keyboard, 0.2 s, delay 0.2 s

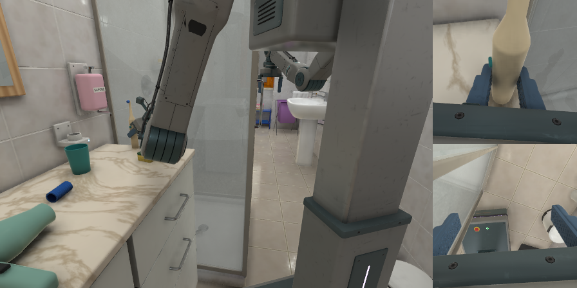R 302 99 1250, 0 100 0, 97 0 26, 110. L -369 257 918, -74 56 38, 45 0 89, 29. Camera 1183, 0 32 95, 100 0 0

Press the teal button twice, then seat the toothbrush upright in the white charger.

R> f13 s11 q1 j1 x40 L> d5 r16 s5 q1 l1 x10
